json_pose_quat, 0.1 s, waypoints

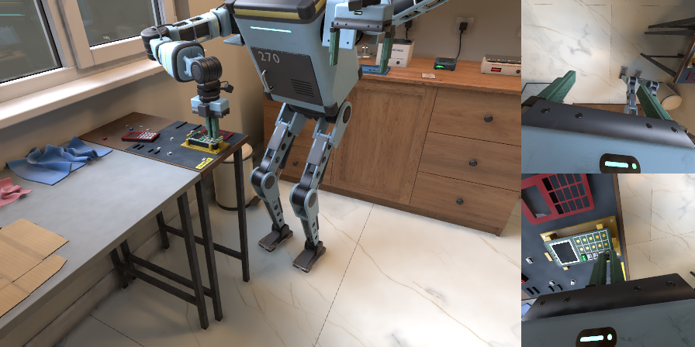R 442 -20 822, 0 0 -100, -23 97 0, 8. L 366 416 1093, 0 0 -100, 0 -100 0, 110. Base. Camera 1106 766 1288, -64 -57 -52, -65 76 -3
{"right": {"position": [0.442, -0.020, 0.822], "rotation": [0.001, -0.115, 0.993, 0.001], "gripper": 0.008}, "left": {"position": [0.366, 0.416, 1.093], "rotation": [0.001, -1.000, 0.000, 0.000], "gripper": 0.110}, "base": [0.000, 0.000, 0.000]}

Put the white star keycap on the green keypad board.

{"right": {"position": [0.442, -0.019, 0.816], "rotation": [0.001, -0.111, 0.994, 0.001], "gripper": 0.007}, "left": {"position": [0.365, 0.415, 1.093], "rotation": [0.000, -1.000, -0.001, 0.000]}}
